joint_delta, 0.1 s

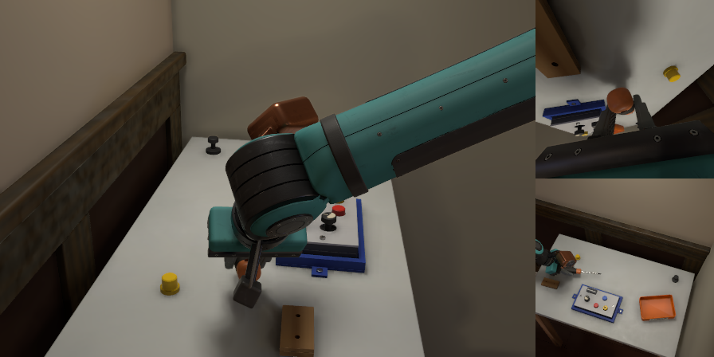R joints -23 12 105 -44 62 105, 767 154 53, 37 -51 -78, 85 52 7, 30. Camera 498 747 470, 34 -84 -42, -92 -39 3

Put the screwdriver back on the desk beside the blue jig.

R479517527423498525470
